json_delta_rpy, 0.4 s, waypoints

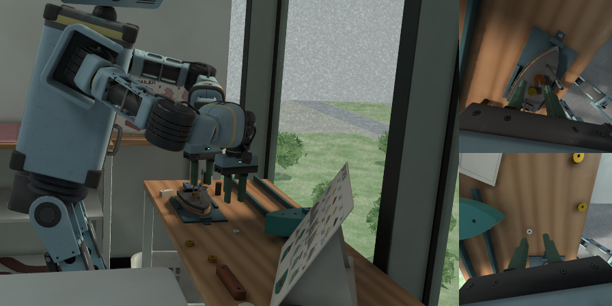R 414 -265 912, 0 0 -100, -93 -37 0, 31. L 344 -46 897, 0 0 -100, -92 -40 0, 36. Base. Camera 160 -1873 1394, 14 97 -21, 99 -13 6

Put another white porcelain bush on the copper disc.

{"right": {"position": {"x": 15.9, "y": 21.9, "z": -61.0}, "rotation": {"roll": 0.0, "pitch": -0.1, "yaw": 0.1}}, "left": {"position": {"x": 45.7, "y": 68.2, "z": 20.9}, "rotation": {"roll": -0.1, "pitch": -0.1, "yaw": 11.3}}, "base": {"forward": 0.1, "left": -0.1, "turn_left": 0.0}}
